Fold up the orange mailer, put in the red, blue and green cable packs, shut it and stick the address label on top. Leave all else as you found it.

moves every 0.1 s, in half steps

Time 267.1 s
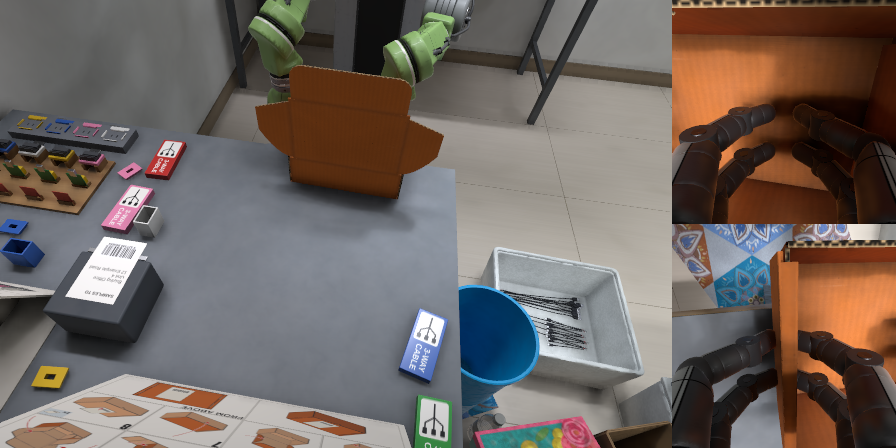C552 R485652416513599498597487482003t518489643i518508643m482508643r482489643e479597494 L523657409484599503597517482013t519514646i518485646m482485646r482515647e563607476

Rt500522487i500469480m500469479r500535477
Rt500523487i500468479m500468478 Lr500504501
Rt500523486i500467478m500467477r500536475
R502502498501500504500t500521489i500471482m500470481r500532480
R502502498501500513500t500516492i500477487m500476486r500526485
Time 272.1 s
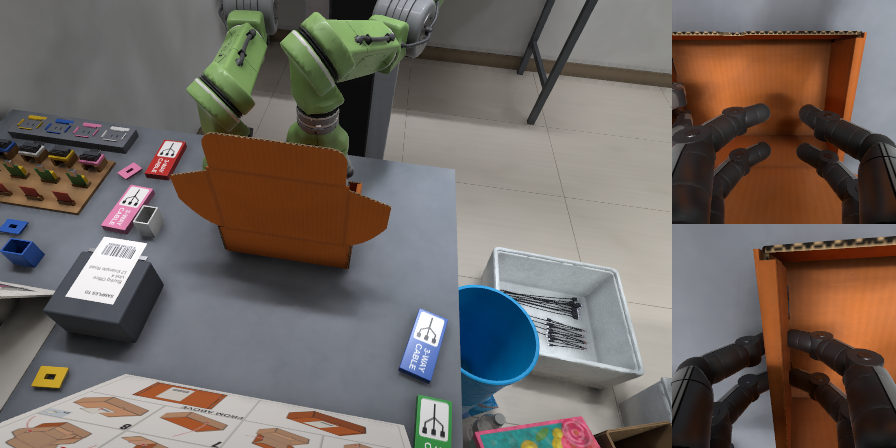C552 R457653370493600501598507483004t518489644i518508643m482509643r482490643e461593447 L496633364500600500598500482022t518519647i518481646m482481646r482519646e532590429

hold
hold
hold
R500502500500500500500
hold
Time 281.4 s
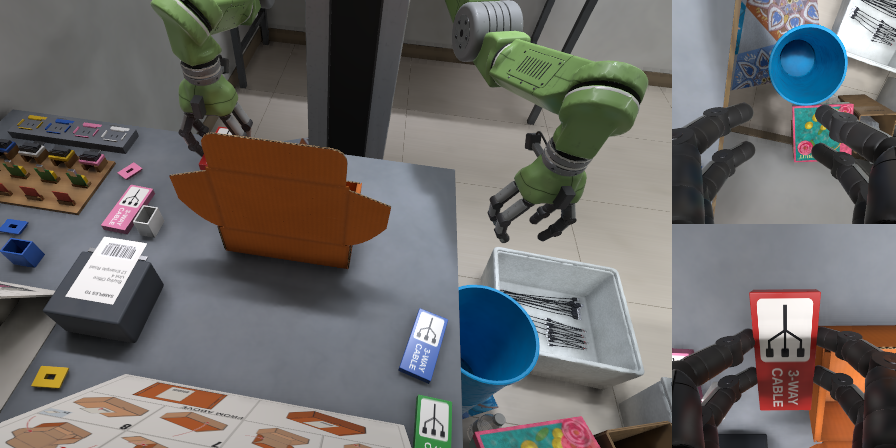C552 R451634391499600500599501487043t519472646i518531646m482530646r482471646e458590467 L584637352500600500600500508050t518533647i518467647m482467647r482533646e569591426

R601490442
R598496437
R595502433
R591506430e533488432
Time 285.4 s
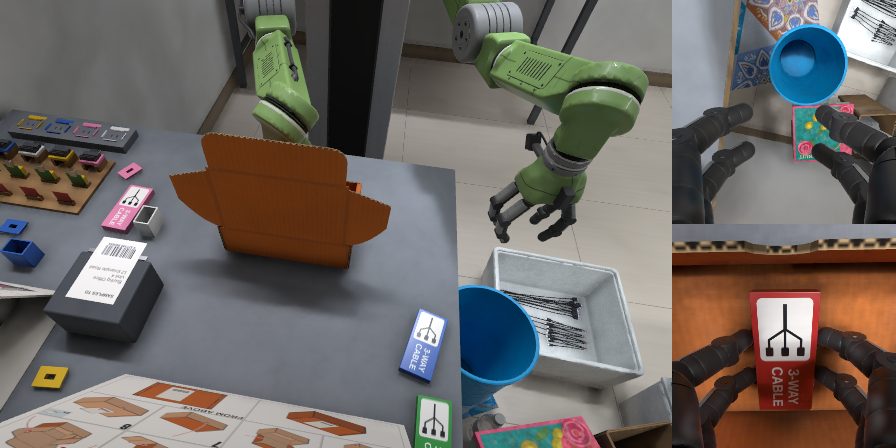C552 R485657366500600500599500487052t519467646i518535647m482535646r482467646e471592442 L584637352500600500600500508050t518533647i518467647m482467647r482533646e569591426

Rt500495500i500503500m500504500
Rr500498500
R500492502
R500476502
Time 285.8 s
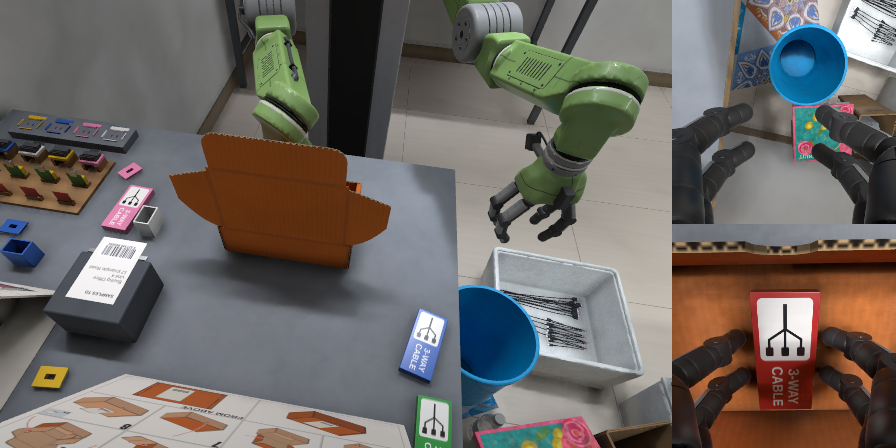C552 R485657366500600500599500487061t519462646i518539647m482539646r482462646e471592442 L584637352500600500600500508050t518533647i518467647m482467647r482533646e569591426

R500454502
R500432502
R500418502
R500414502
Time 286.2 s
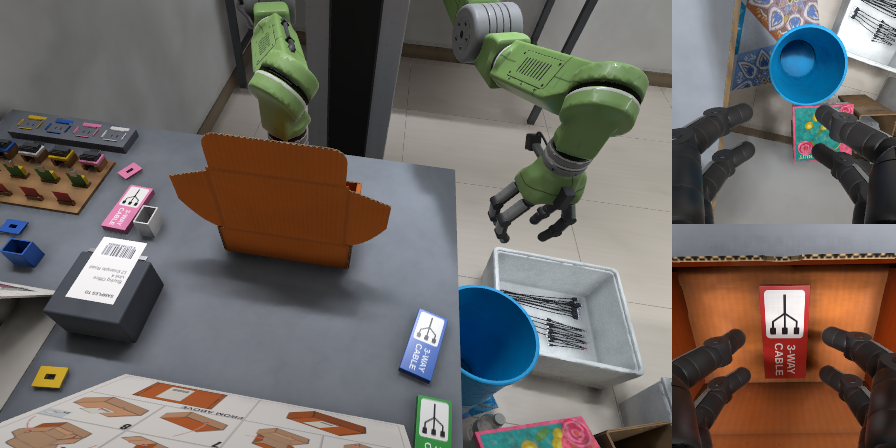C552 R485644366500600500599500487061t519462646i518539647m482539646r482462646e470587442 L584637352500600500600500508050t518533647i518467647m482467647r482533646e569591426

R500432502
R500466502
R500492502
hold
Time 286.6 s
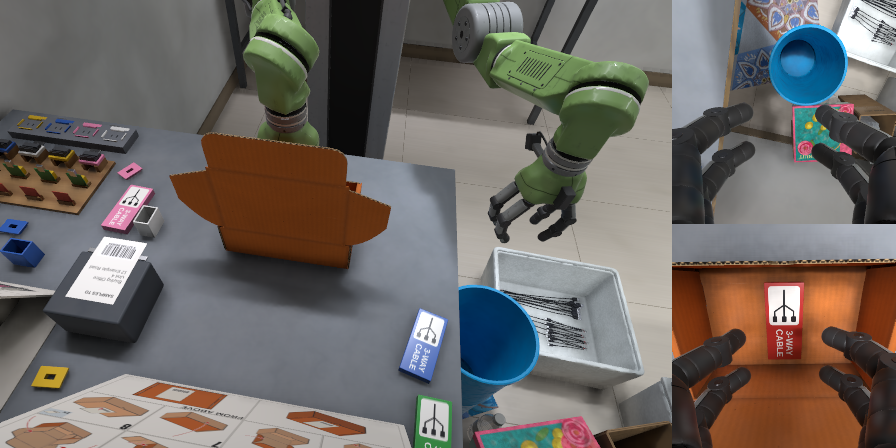C552 R485634366500600500599500487061t519462646i518539647m482539646r482462646e471582442 L584637352500600500600500508050t518533647i518467647m482467647r482533646e569591426

hold
R477500540
R454496580
R441494600
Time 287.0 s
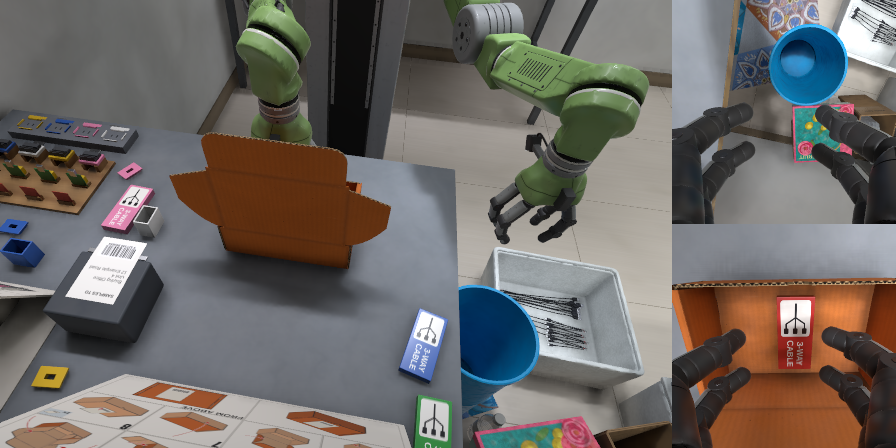C552 R480634374500600500599500486061t519462646i518539647m482539646r482462646e468584450 L584638352500600500600500508050t518533647i518467647m482467647r482533646e569591426

R441494600
R442496598
R442496596
R442496598
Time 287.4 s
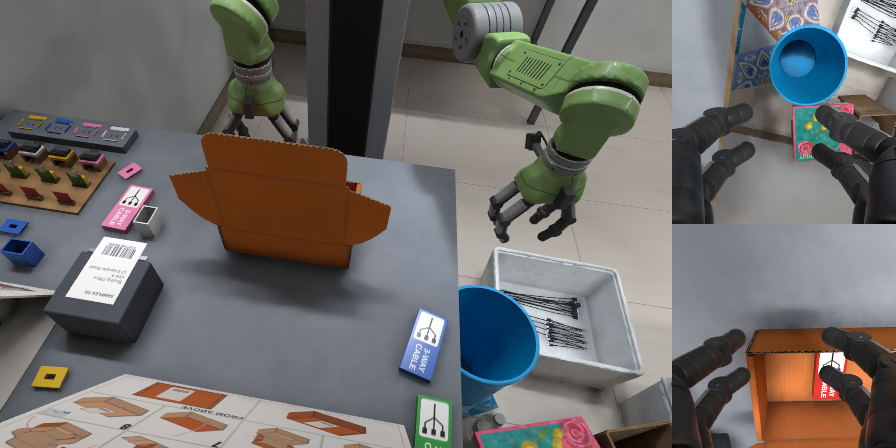C552 R468632394500600499599499486061t519462646i518539647m482539646r482462646e463587470 L584637352500600500600500508050t518533647i518467647m482467647r482533646e569591426

R444496598
R444496598
R442498598
R442498598
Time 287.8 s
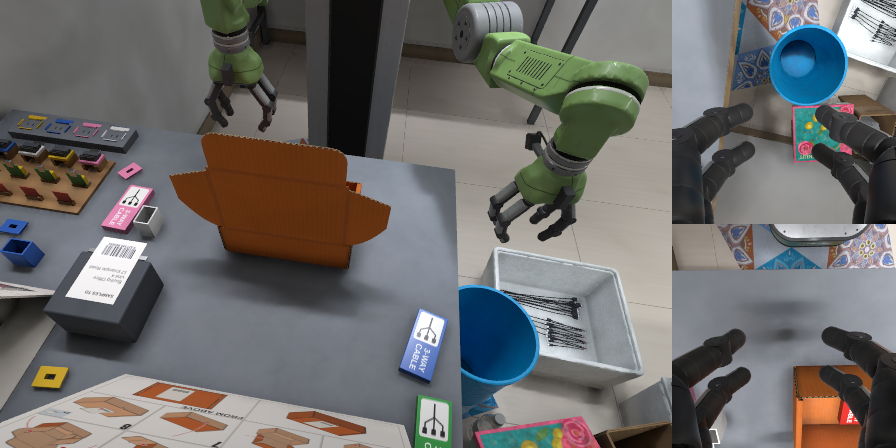C552 R456631414501600499599499486061t519462646i518539647m482539646r482462646e461590489 L584637352500600500600500508050t518533647i518467647m482467647r482533646e569591426

R447496593
R466498560
hold
R497504503
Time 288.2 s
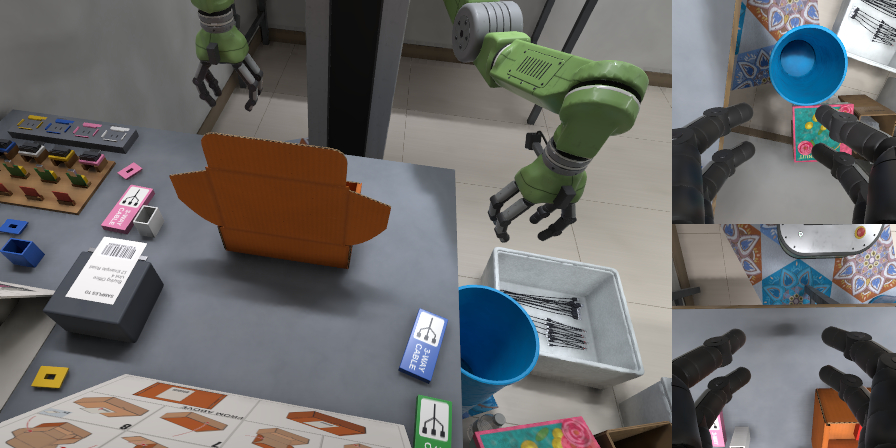C552 R449630427501600500599499487061t519462646i518539647m482539646r482462646e462590499 L584637352500600500600500508050t518533647i518467647m482467647r482533646e569591426

hold
R500502502
hold
B500503496
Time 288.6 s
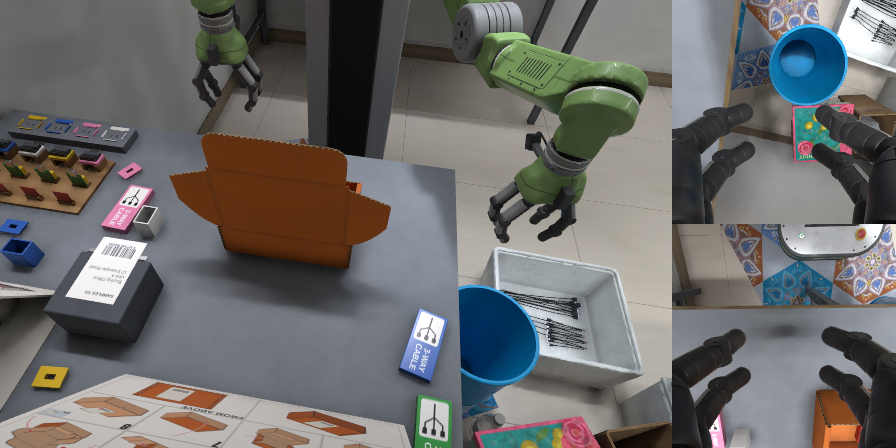C552 R449631427500600500599500487061t519462646i518539647m482539646r482462646e462590499 L584637352500600500600500508050t518533647i518467647m482467647r482533646e569591426

B502510486
B505521471
B508532456
B511541443
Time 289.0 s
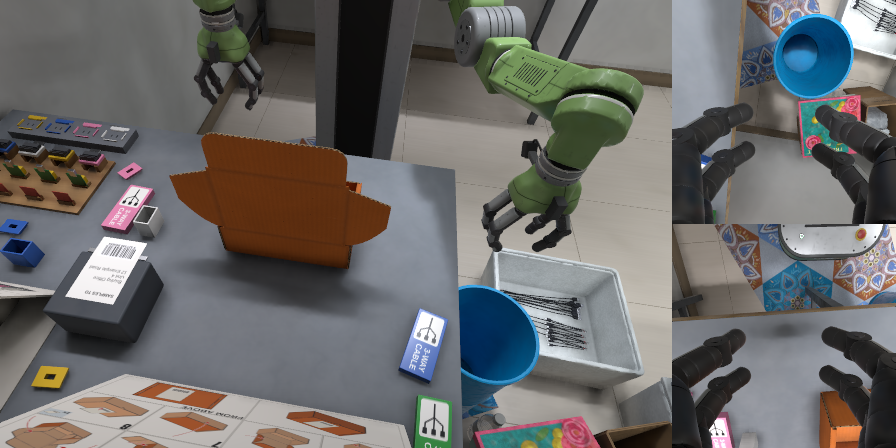C552 R450631429501600500598499479061t519462646i518539647m482539646r482462646e469590500 L578637345501600500600499500050t518533647i518467647m482467647r482533646e570591419

B513547434
B515551428
B515552426
B515550428
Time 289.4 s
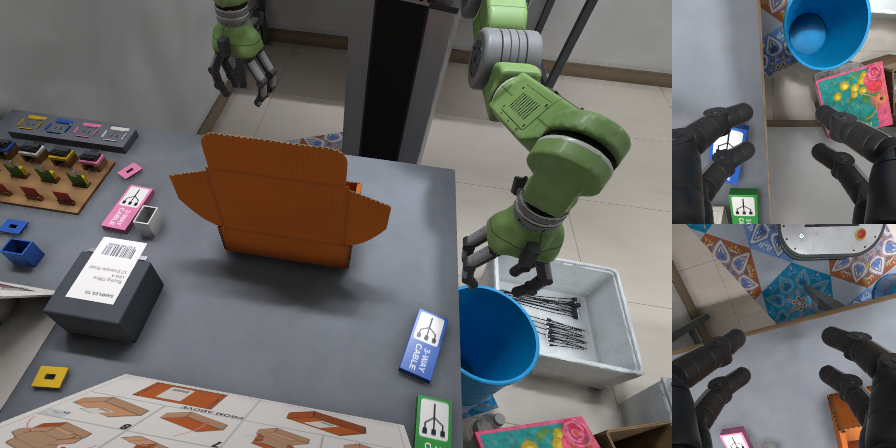C552 R455630433500600500593500462061t519462646i518539647m482539646r482462646e488590500 L567637327500600500598500483050t518533647i518467647m482467647r482533646e571591400

B513546434
B511540443
B508532456
B505522470
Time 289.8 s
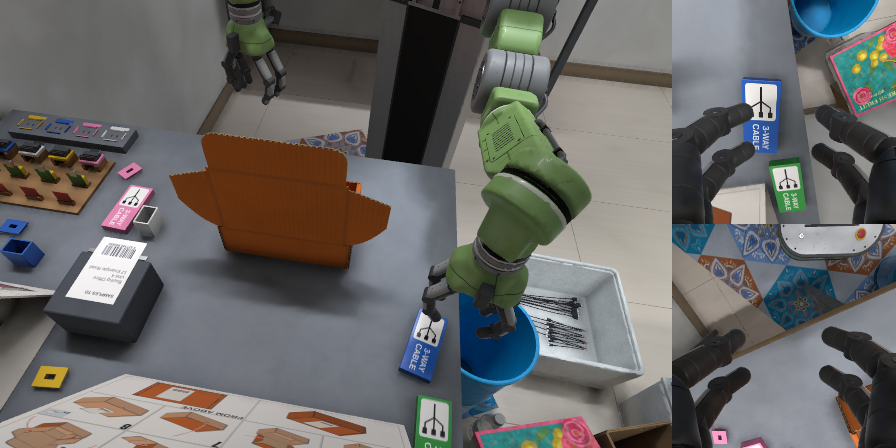C552 R461630436500600500583500445061t519462646i518539647m482539646r482462646e504590496 L549638311500600500593500464050t518533647i518467647m482467647r482533646e568591384

B502510485
hold
hold
hold
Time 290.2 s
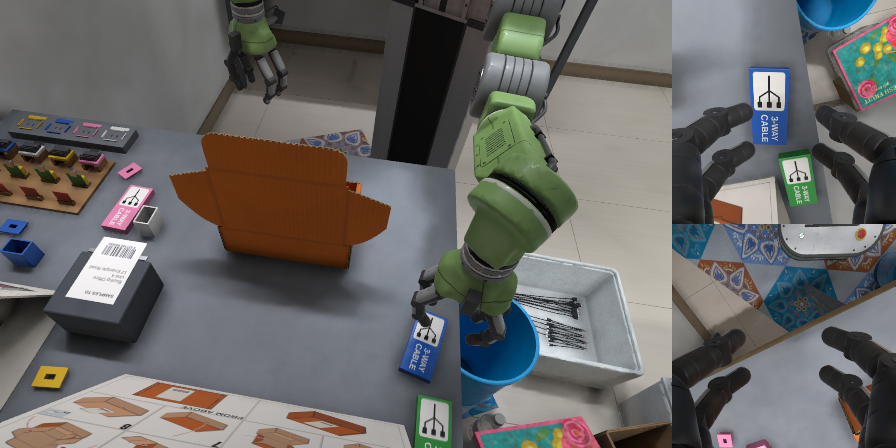C552 R461631438500600500582500443061t519462646i518539647m482539646r482462646e506590496 L546637310500600500592500461050t518533647i518467647m482467647r482533646e568591382

hold
hold
L487506495t500505500i500496500m500496500r500504500
L473512492t500506500i500494500m500494500r500506500
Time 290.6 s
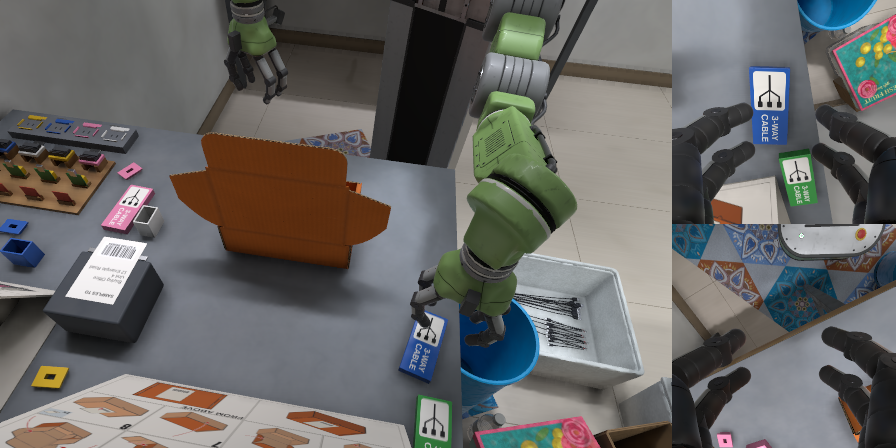C552 R461630437500600500582500443061t519462646i518539647m482539646r482462646e506590496 L546638309500600500592500461051t518533647i518467647m482466647r482533646e567591381

L471532494m500495500e487496495
L480546498i500497500
L492536500
L498516502
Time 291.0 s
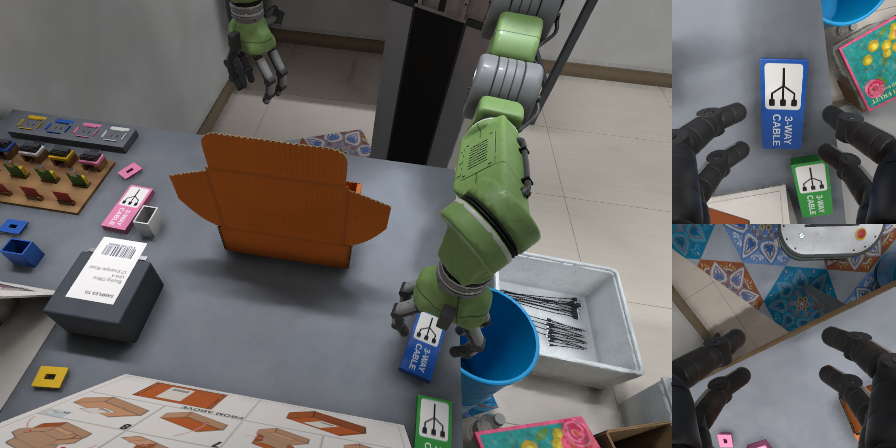C552 R461631437500600500582500443061t519462646i518539647m482539646r482462646e506590496 L541645308500600500592500461061t518538647i518462647m482462647r482538646e565592380

hold
hold
hold
L502500500
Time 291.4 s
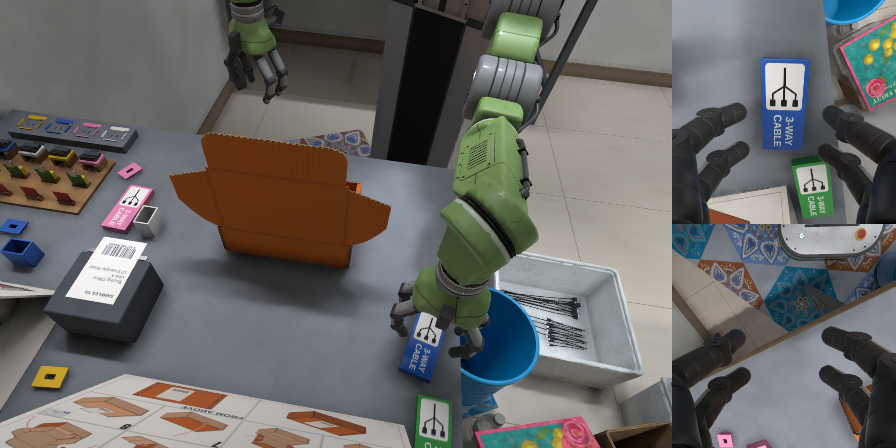C552 R461630437500600500582500443061t519462646i518539647m482539646r482462646e506590496 L541645308500600500592500461061t518538647i518462647m482462647r482539646e565592381

hold
L502498500
hold
hold
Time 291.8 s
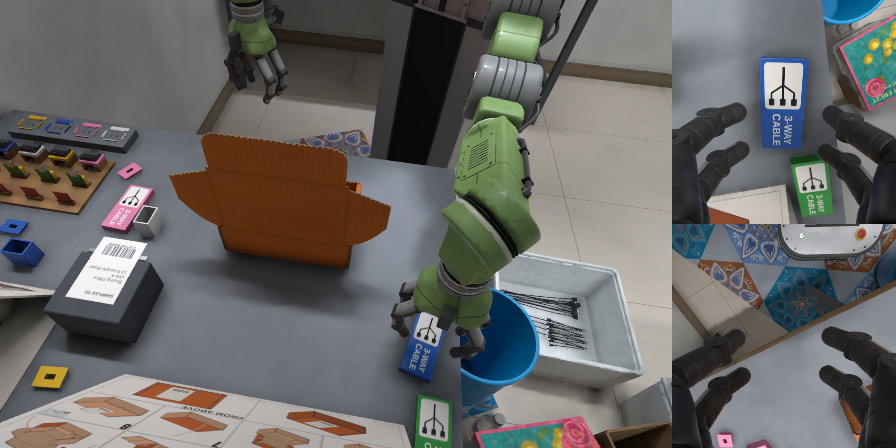C552 R461630437500600500582500443061t519462646i518539647m482539646r482462646e506590496 L541645308500600500592500461061t518538647i518462647m482462647r482539646e565592380

hold
L502530502
L502556502
L502558502
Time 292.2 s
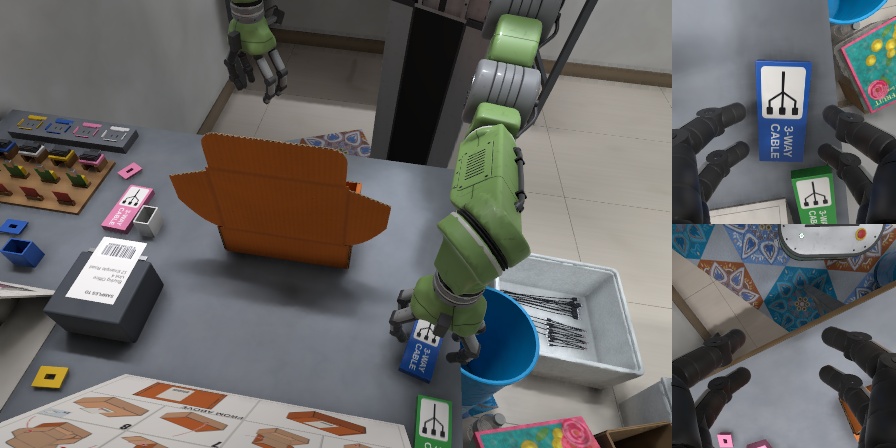C552 R461630437500600500582500443061t519462646i518539647m482539646r482462646e506590496 L541652308500600500592500461061t518538647i518462647m482462647r482539646e565594381

L502542502
L502532502
L500526502
L500516502
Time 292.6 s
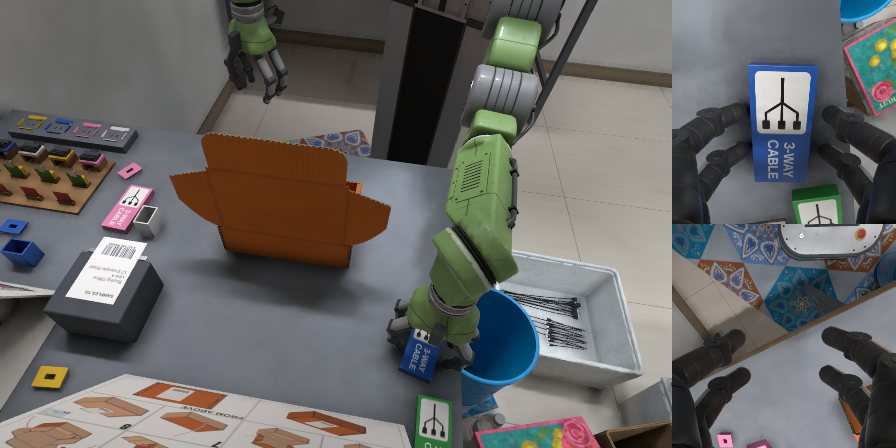C552 R461630437500600500582500443061t519462646i518539647m482539646r482462646e506590496 L541658308500600500592500461061t518538647i518462647m482462647r482539646e565596381

hold
hold
Lt500497500i500503500m500503500r500497500
Lt500495500i500505500m500505500r500495500
Lt500495500
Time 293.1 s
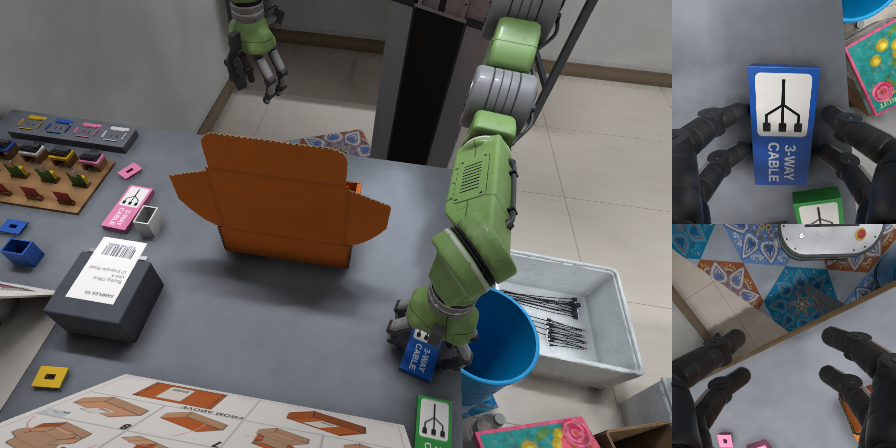C552 R461630437500600500582500443061t519462646i518539647m482539646r482462646e506590496 L541658308500600500592500461058t518537647i518463647m482463647r482538646e566597381

Lt500495500i500505500m500505500r500495500
Lt500495500i500505500m500505500r500495500
Lt500495500i500505500m500505500r500495500
Lt500499500i500501500m500501500r500495500
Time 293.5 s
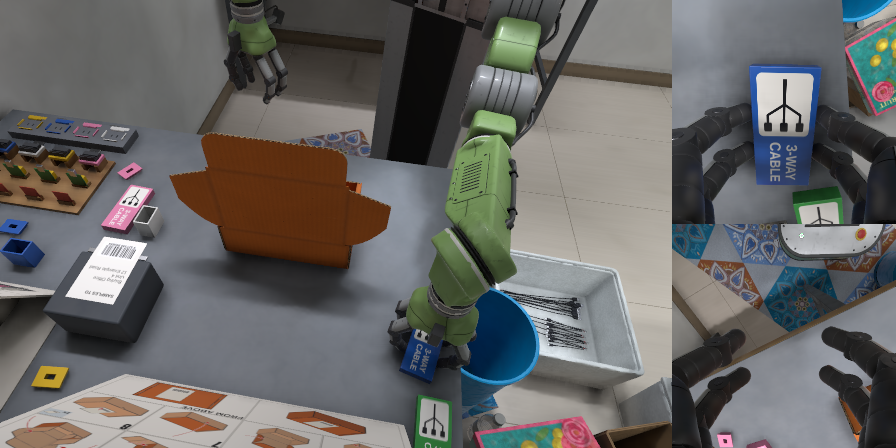C552 R461630437500600500582500443061t519462646i518539647m482539646r482462646e506590496 L541658308500600500592500461047t518531647i518468647m482468647r482531647e566597381

Lt500495499i500507499m500507499r500494499
Lt500486496i500520495m500520495r500482495
Lt500477493i500532489m500532489r500471490
Lt500476491i500534487m500534487r500467488
hold
Lt500477492i500532488m500532488
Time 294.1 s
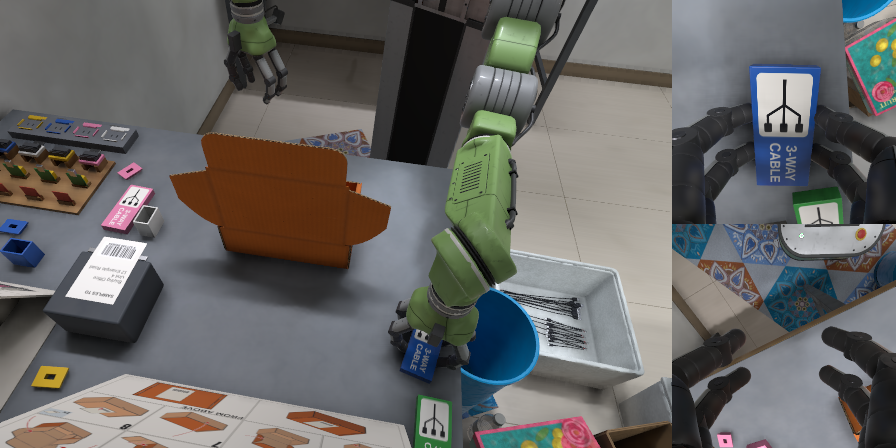C552 R461630437500600500582500443061t519462646i518539647m482539646r482462646e506590496 L541658308500600500592500461043t518529646i518470646m482470646r482529646e566597381

Lr500469489
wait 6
L500480502
L500456502
L504432509
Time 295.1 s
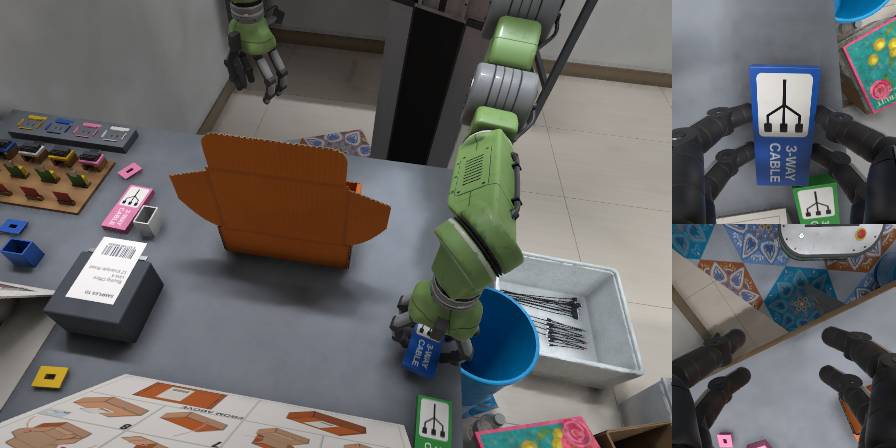C552 R461631437500600500582500443061t519462646i518539647m482539646r482462646e506590496 L541652308500600499592500461043t518529646i518470646m482470646r482529646e566596381

L511422523
L521438556502496500500
L529468590502492500500
L531488611502492498500
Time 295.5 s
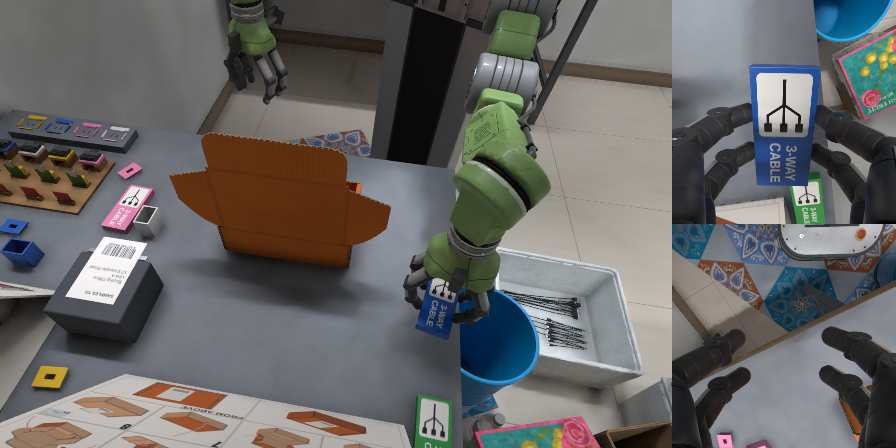C552 R461631437500600500582500443061t519462646i518539647m482539646r482462646e506590496 L546641322499600499593500464043t518529646i518470646m482470646r482529646e569597391

L522490615502492498500
L503490615502490498500
L487490614504490499500e519500590
L468488608504490499500
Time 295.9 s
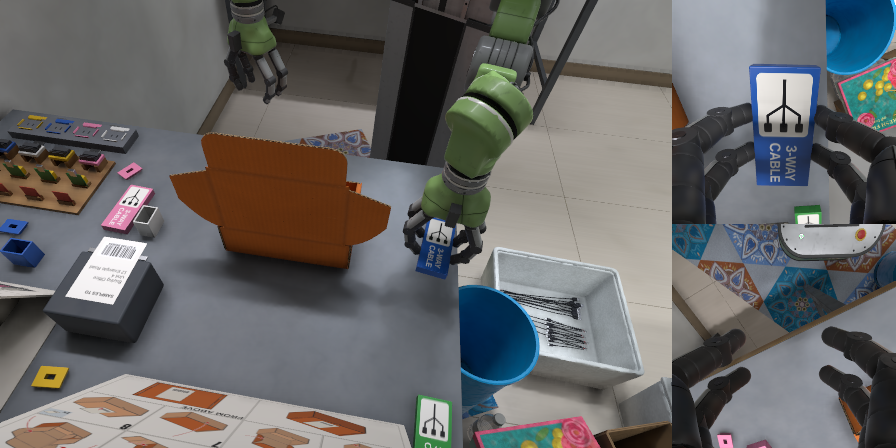C552 R461630437500600500582500443061t519462646i518539647m482539646r482462646e506589496 L546638345500600499596500471043t518529646i518470646m482470646r482529646e574600411

L451486602504490499500
L433486592502490500500
L417484578502490500500
L403486559502490500500
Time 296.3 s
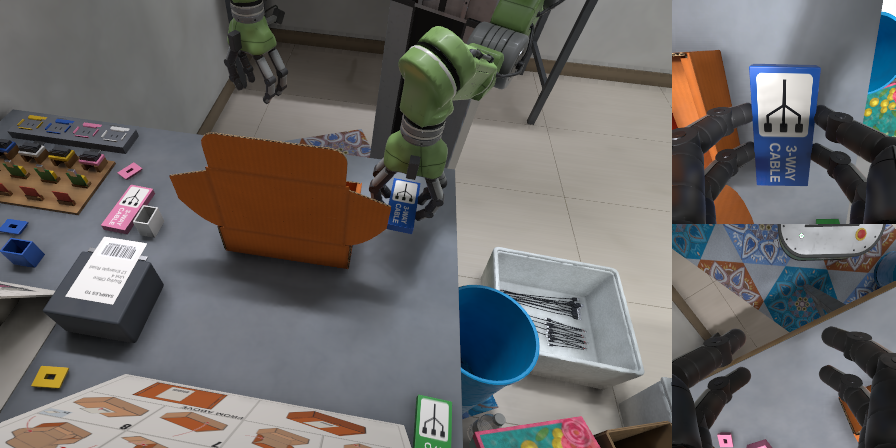C552 R461630438500600500582500443061t519462646i518539647m482539646r482462646e506589496 L531634363500600499598500478043t518529646i518470646m482470646r482529646e574600421

L394488544504492501500
L389492529502492500500
L386494518502492500500
L384500507502492502500
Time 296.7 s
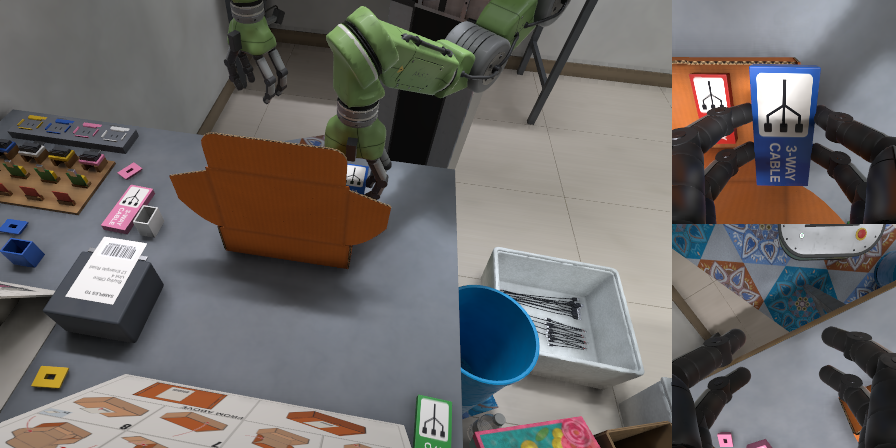C552 R461630437500600500582500443061t519462646i518539647m482539646r482462646e506589496 L508632368501600500599499484043t518529646i518470646m482470646r482529646e563598416

L384506499502494502500
L390520490
L401530486
L439524491
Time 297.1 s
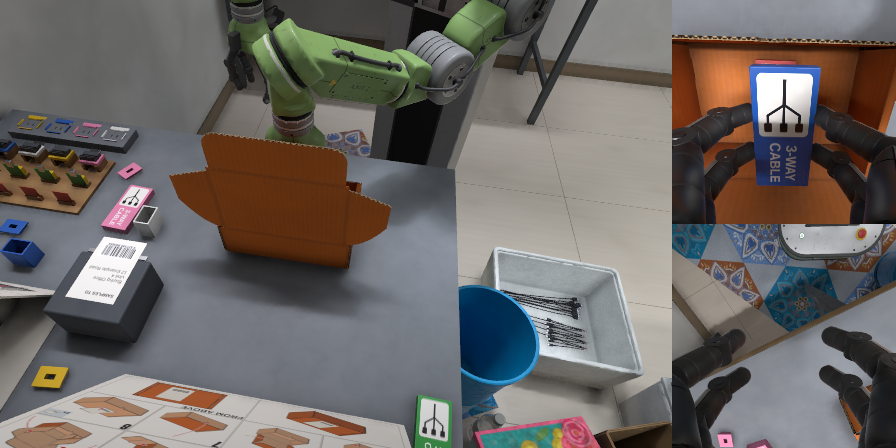C552 R461631437500600500582500443061t519462646i518539647m482539646r482462646e506589496 L486637366501600501599499486043t518529646i518470646m482470646r482529646e546599408

L478510497
hold
hold
hold
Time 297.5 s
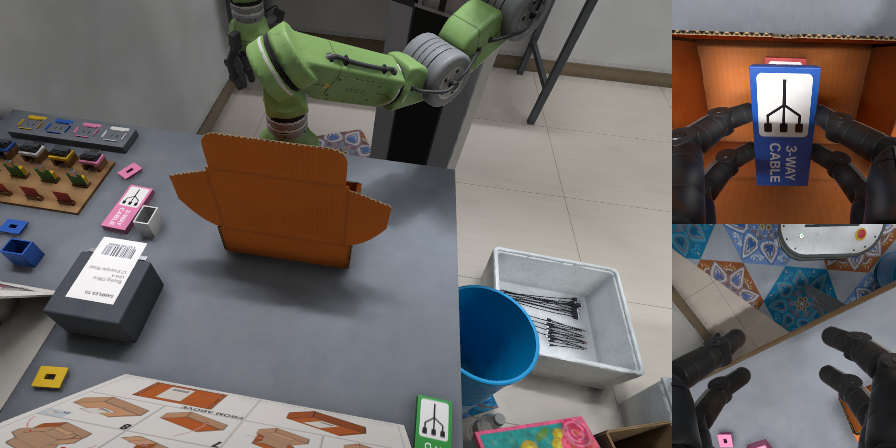C552 R461630437500600500582500443061t519462646i518539647m482539646r482462646e506589496 L485637366500600500599500486043t518529646i518470646m482470646r482529646e545600407

hold
L500504500
hold
hold
hold
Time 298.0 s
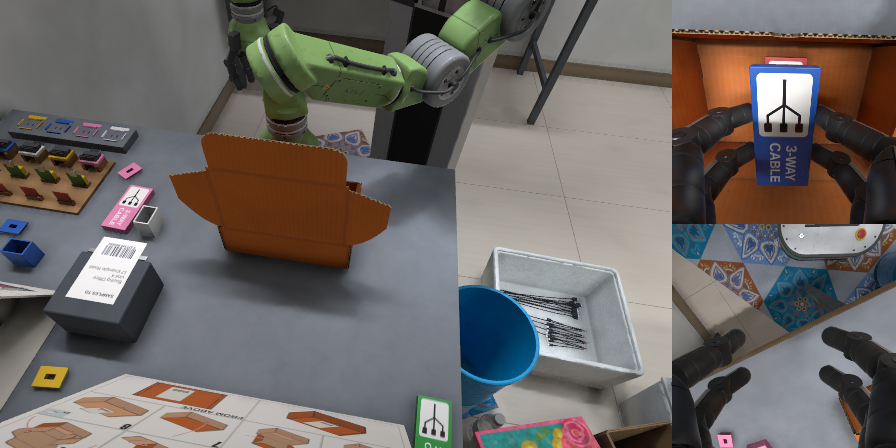C552 R461630437500600500582500443061t519462646i518539647m482539646r482462646e506589496 L485637366500600500599500486043t518529646i518470646m482470646r482529646e545600407

L500532500
L500562500
L502570500
L502558500
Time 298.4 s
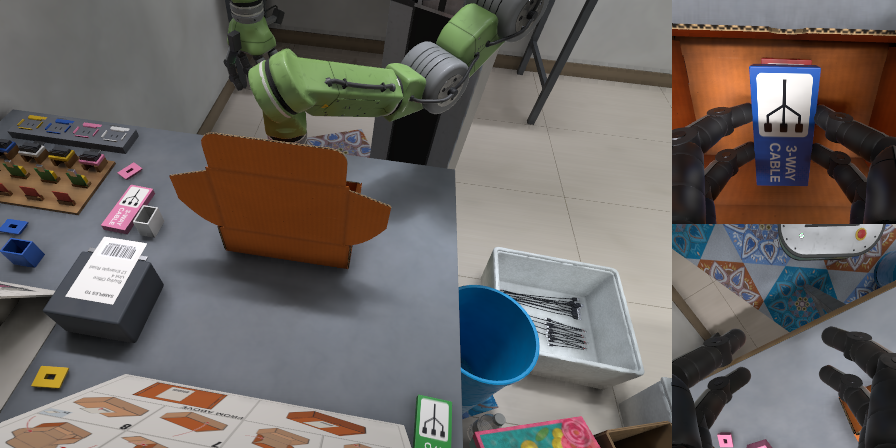C552 R461631437500600500582500443061t519462646i518539647m482539646r482462646e506589496 L485647366500600501599500486043t518529646i518470646m482470646r482529646e546604408

L502546500
L502532502
L500516500
hold
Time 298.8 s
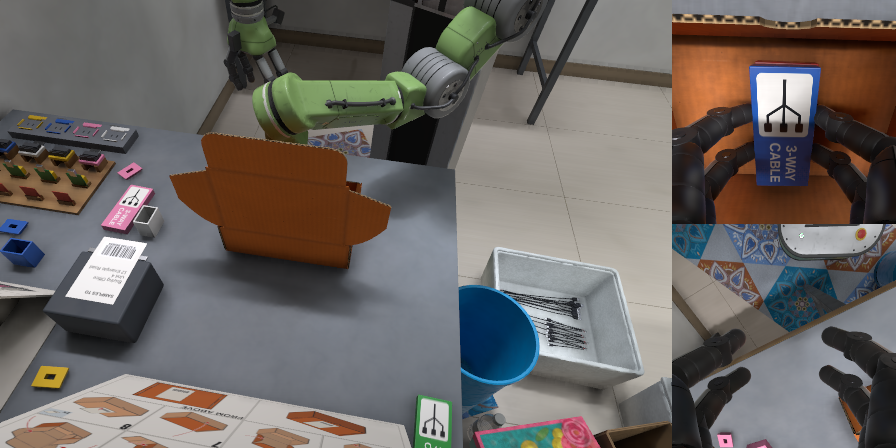C552 R461631437500600500582500443061t519462646i518539647m482539646r482462646e506589496 L485654366500600501599500486043t518529646i518470646m482470646r482529646e547607409

hold
L502502502
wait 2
L502500502
hold
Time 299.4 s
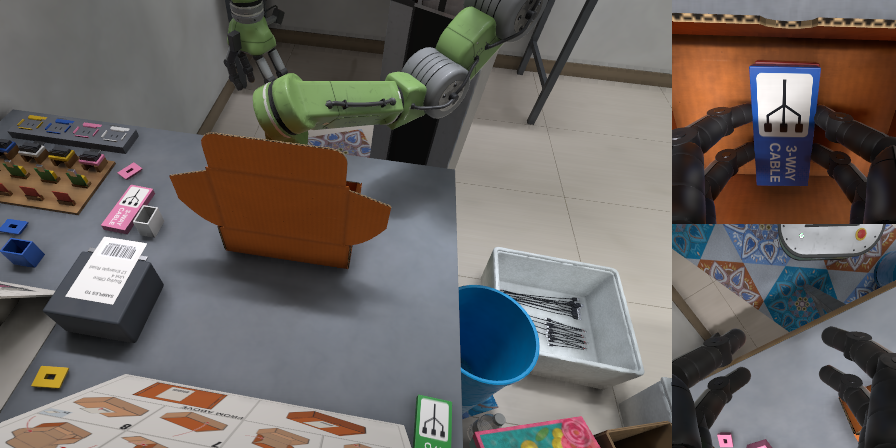C552 R461631437500600500582500443061t519462646i518539647m482539646r482462646e506589496 L485654366500600500599500486043t518529646i518470646m482470646r482529646e547607409

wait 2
Lt500489497i500517495m500517495r500484495
Lt500499500i500501500m500501500r500499500
Lt500501500i500499500m500499500r500501500
Lt500501500i500499500m500499500r500501500
Lt500501500i500499500m500499500r500501500
Lt500502500i500498500m500498500r500502500
Lt500507500i500493500m500493500r500507500
